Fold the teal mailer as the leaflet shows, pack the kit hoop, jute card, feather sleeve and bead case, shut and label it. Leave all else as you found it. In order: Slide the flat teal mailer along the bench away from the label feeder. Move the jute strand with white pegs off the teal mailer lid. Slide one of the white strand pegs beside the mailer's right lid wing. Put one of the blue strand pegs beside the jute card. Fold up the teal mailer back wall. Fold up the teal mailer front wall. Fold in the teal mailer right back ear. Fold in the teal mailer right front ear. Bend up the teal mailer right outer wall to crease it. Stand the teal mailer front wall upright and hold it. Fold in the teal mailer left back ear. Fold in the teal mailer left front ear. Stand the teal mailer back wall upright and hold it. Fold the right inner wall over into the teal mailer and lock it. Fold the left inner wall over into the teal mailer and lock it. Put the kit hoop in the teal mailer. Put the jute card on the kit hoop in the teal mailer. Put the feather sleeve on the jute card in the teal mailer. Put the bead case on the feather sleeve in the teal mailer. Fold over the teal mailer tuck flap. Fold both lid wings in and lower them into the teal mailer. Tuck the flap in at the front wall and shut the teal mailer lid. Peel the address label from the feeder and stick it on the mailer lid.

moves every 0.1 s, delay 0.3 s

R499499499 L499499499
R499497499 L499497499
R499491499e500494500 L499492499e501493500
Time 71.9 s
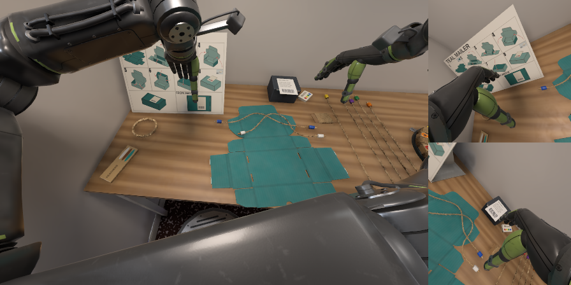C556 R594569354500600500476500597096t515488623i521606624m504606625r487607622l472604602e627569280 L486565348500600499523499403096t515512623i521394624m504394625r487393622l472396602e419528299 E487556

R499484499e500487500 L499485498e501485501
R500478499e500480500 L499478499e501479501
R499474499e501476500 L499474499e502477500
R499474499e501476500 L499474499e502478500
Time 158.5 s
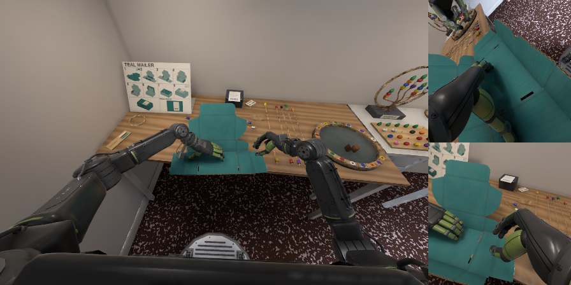C550 R553626355442581505503496600021t515519624i524556626m506555626r490540566l478539560e597616261 L492655353500600501400500502096t515536606i521370607m505370608r488369604l469375583e419593301 E502550

R493520529500500505500t500506500i500498500m500498500r500501500l501500500 L496509496m501511507
R491520527500500504500t500507501
R491519527500501504500t500506500r500500501
R493515520500501503500t500507500
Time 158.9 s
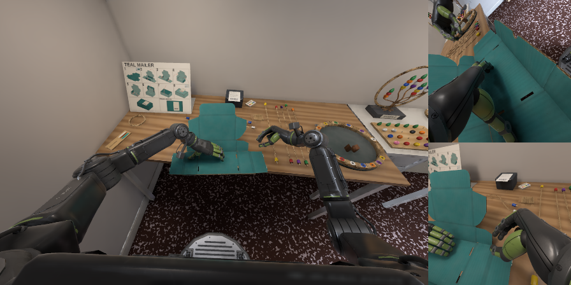C550 R557631368430571502502500600015t515522624i523553625m506552625r490540566l478539559e594614269 L492655352500600501400500502096t515536606i521370607m505370608r488369604l469375583e419593301 E502550

R496507509t500507500 Lm501511507
Rt500506500
R500499499t500506500 Lm500511507
Rt500506500
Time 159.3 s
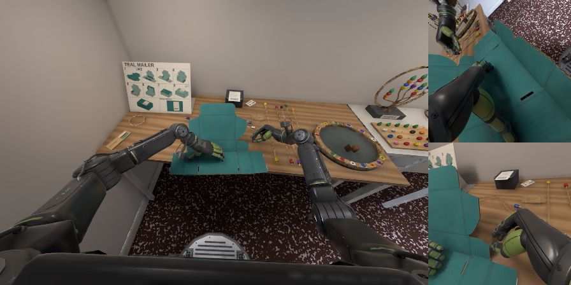C550 R553639379425566502503500600004t515532624i524551625m506550625r490540566l479539560e586612278 L492655352500600501400500503096t515536606i521370607m505370608r488369604l469375583e419593301 E502550

Rt500505500
Rt500505500
R501500500t500503499i499498499m500499499r500500499 Lm501511506
Rt500508497i499496499m500497498r500500498l500501498
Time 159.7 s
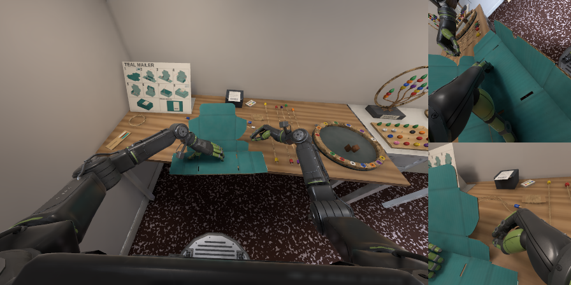C550 R553639379426567502503500600000t515539625i524551625m506550625r490540566l479539560e586613279 L492655352500600501400500503096t515536606i521370607m504370609r488369604l469375583e419593301 E502550

Rt500506498r500500497l501500497 L497509496499500506500
R500499500t500504498i499498499m500498499r500500497l500500497
Rt500503499i499498499r500500497l500500497
R498501501
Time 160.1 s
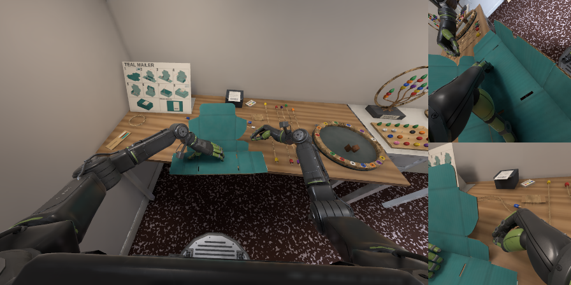C550 R554639379426567502503500600000t515541624i524550625m506550625r490540565l479539559e586612279 L492655352500600501400500503096t515536606i521370607m504370608r488369604l469375583e419594301 E502550

R490509505500498500500r500501498l500501499 Lm500510506
R481518510500497500500
R477520508
R479516501 Lm501509505
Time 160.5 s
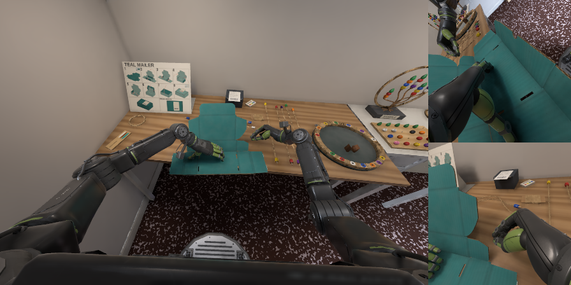C550 R553640380426567502503500600000t515541624i523550625m506550625r491540562l479539555e585612280 L492655352500600501400500502096t515536606i521370607m504370609r488369604l469375583e419594301 E502550

R490505486501504499500
R498492472500509498500
R496485466499513497500
R488484466499514495500e496520459
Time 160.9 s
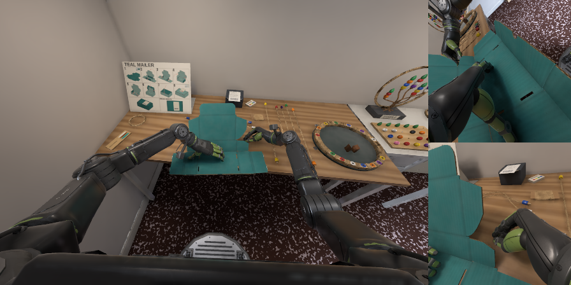C550 R545648381426567500501500600000t515541624i523550625m506550625r491541561l479540555e581614279 L492655352500600501400500503096t515536606i521370607m504370608r488369604l469375583e419594301 E502550

R479486471499516494500
R474489477499518494500 Lm501509506
R471493484498519495500e468513482
R469498489498519496500e471508490
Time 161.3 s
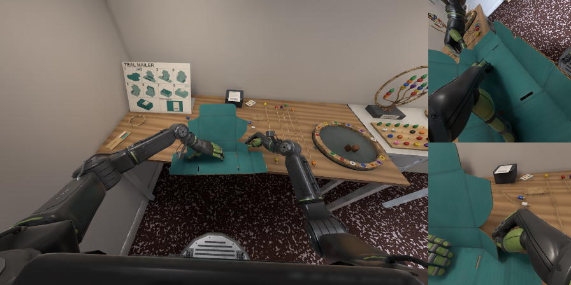C550 R542643369431571514520500598000t515541624i523550625m506550625r491541561l479540555e579623262 L491655352500600501400500502096t515536606i521370607m504370608r488369604l469375583e419594301 E502550

R469503496499519498500e472505497
R470507503500519499500e470503502
R473511511500519500500e471500510
R479509514500517500500e480497515
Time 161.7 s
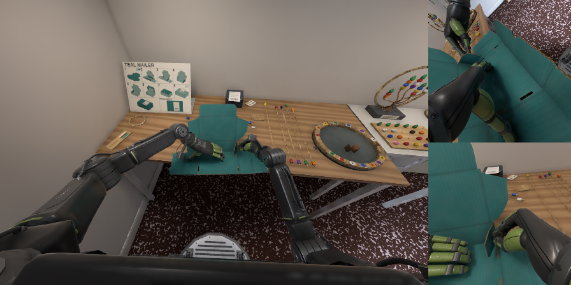C550 R530641363443576530546500589000t515541624i523550625m506550625r491541561l479540555e567628256 L492655353500600501400500502096t515536606i521370607m504369608r488369604l469375583e419594301 E502550

R496492503500504500500e514495515
R512475490500490500500e543494508
R521472482500483499500e552492501
R522476480499481499500
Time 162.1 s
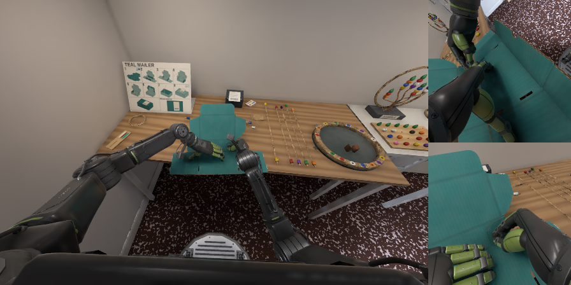C550 R521644367452577542566500575000t515541624i523550625m506550625r491541561l479540555e562627261 L492655353500600501400500502096t515536606i521370607m504369608r488369604l469375583e420594301 E502550

R521482479499480499500
R521485479499480499500 Lm501510506
R522487477499481498500
R524489475499481497500
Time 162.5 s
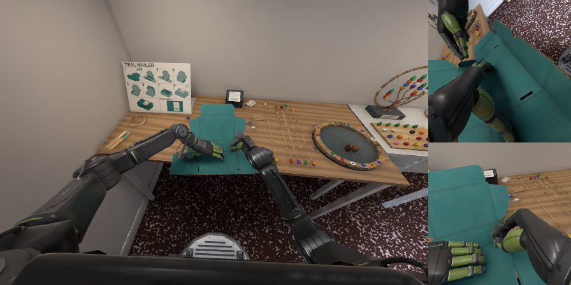C550 R527635361445577532550499587000t515541624i523550625m506550625r491541561l479540555e578624261 L492655352500600501400500502096t515536606i521370607m504370608r488369604l469375583e419594301 E502550

R528493471499482496500
R532496466499484495500
R534499462499486493500
R531503461499487493500
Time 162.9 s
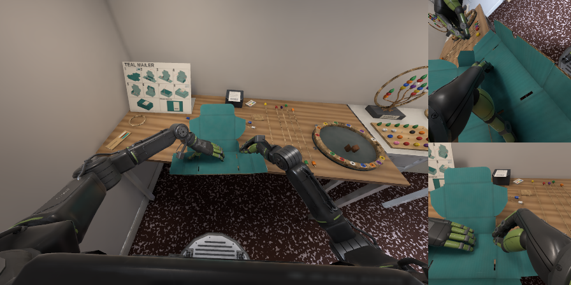C550 R538629349441580513521499598000t515541624i523550625m506550625r491541561l479540555e603614255 L492655352500600501400500502096t515536606i521370607m504370608r488369604l469375583e419594301 E502550

R521514461499490494500
R509526461499494496500
R497535464
R491536469
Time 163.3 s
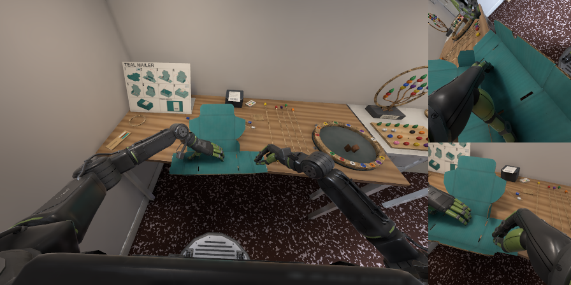C550 R552630333448585501501499600000t515541624i523550625m506550625r491541561l479540555e619600243 L491655353500600501400500502096t515536606i521370607m504370608r488369604l469375583e419594301 E502550

R492523481
R497508493
hold
hold
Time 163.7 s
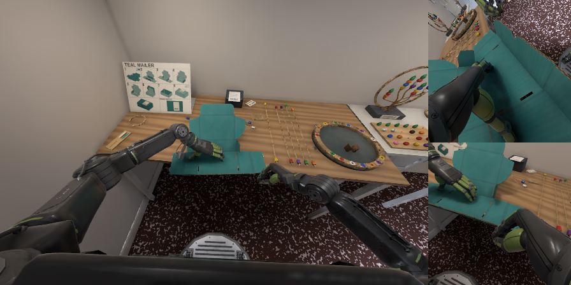C550 R552643320450587499497500600000t515541624i523550625m506550625r491541561l479540555e619600232 L491655353500600501400500502096t515536606i521370607m504370608r488369604l469375583e419594301 E502550

R488508501
R477515502
R481510510
R493500520500499500500
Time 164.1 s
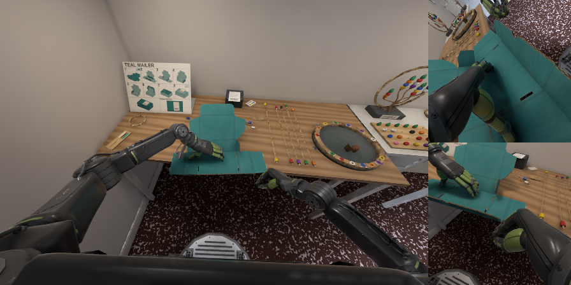C550 R551645318450587499497500600000t515541624i523550625m506550625r491541561l479540555e617603231 L492655353500600501400500502096t515536606i521370607m504370608r488369604l469375583e419594301 E502550

R503492527
R505487529500498500500
R500485530500497500500
R492486530500494500500
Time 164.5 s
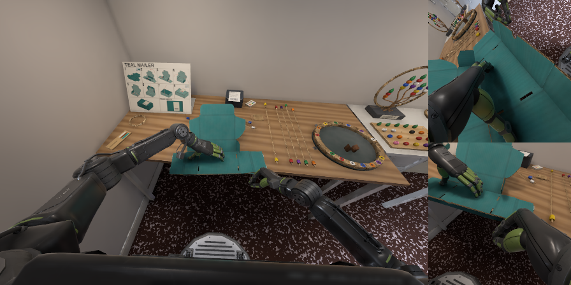C550 R545649324450587498496500600000t515541624i523550625m506550625r491541561l479540555e613608238 L492655353500600501400500502096t515536606i521370607m504370608r488369604l469375583e419594301 E502550

R483489528500491500500
R478491526501488500500 Lm501509506
R473494520501485500500
R469497513500483500500 Lm501509507
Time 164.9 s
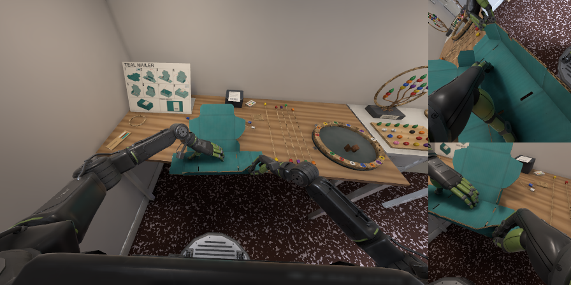C550 R544643336450586495490500599000t515541624i523550625m506550625r491541561l479540555e610608252 L492655353500600501400500502096t515536606i521370607m504370608r488369604l469375583e419594301 E502550

R467502504500482500500
R468505495500482500500
R471508486500482500500
R477507482500485500500
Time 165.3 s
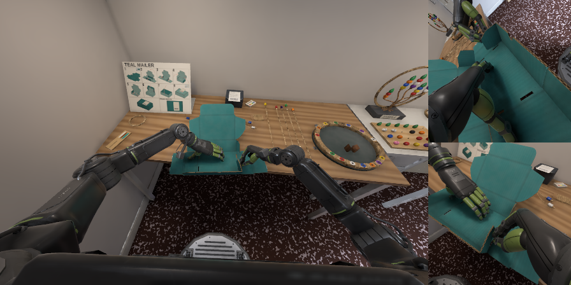C550 R534641343452586485471500596000t515541624i523550625m506550625r491541561l479540555e605609264 L492655353500600501400500502096t515536606i521370607m504370608r488369604l469375583e419594301 E502550

R493494494501495500500 Lm500510506
R510477508501507500500m500499500
R521472511504512498500t500495500i501507501m500507501r499500501l500500501
R525475505509513496500t500481501i503519502m501521502r499500502l500499502 Lm501510505
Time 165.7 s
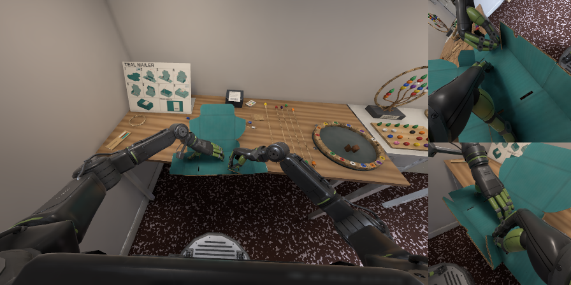C550 R521644338458586473447500584000t515541624i523550625m506550625r491541561l479540555e600610270 L492655352500600501400500502096t515536606i521370607m504369609r488369604l469375583e419594301 E502550

R526481499512512495500t500473500i502531501m500531500r500498503l501498503
R525485496512511495500t500475500i500521500m500524500r500499503l501499503
R525490493513509494500i498516499m499515499r500500502l500500502
R526494489513508492500i498506499r500500502
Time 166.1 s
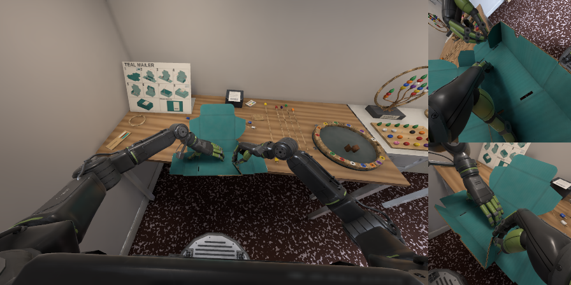C550 R530634342458590488461494592016t515531625i525562627m507562626r490541562l478539557e607607265 L492655352500600501400500502096t515536606i521370607m504370608r488369604l469375583e419594301 E502550

R526499485513506491500i499504499r500500502l500500501
R525503482513505490500r500500501
R521507482513504490500
R515508485514504491500
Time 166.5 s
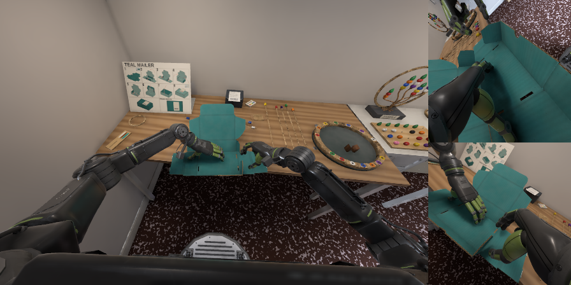C550 R541630339467594511472479594056t515511624i524582626m506583626r490540565l478539559e614605252 L492655352500600501400500502096t515536606i521370607m504370608r488369604l469375583e419594301 E502550

R505510490515504492500
R495512493515504492500
R487514497516504493500
R484514499515504494500
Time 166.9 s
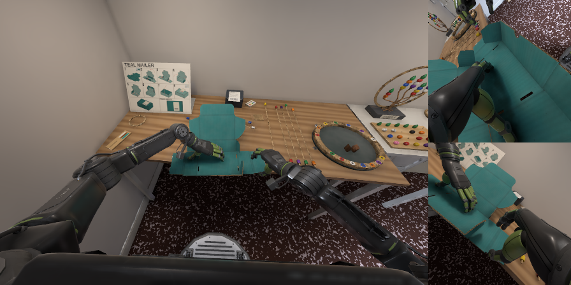C550 R550633334479593529474466590057t515511624i524583625m506583625r490540566l479539560e616605241 L492655353500600501400500502096t515536606i521370607m504370608r488369604l469375583e419594301 E502550

R489509499509503496500 Lm501509506
hold
Lm501509506
hold
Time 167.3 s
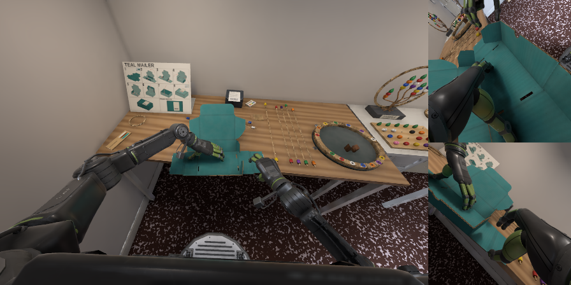C550 R545639333491585552474448581057t515511624i524583625m506583625r490540566l479539560e599617226 L492655353500600501400500502096t515536606i521370607m504370608r488369604l469375583e419594301 E502550

R500502501502500500500
R500516503508500500500
R500529505513501499500
R499530510513501499500
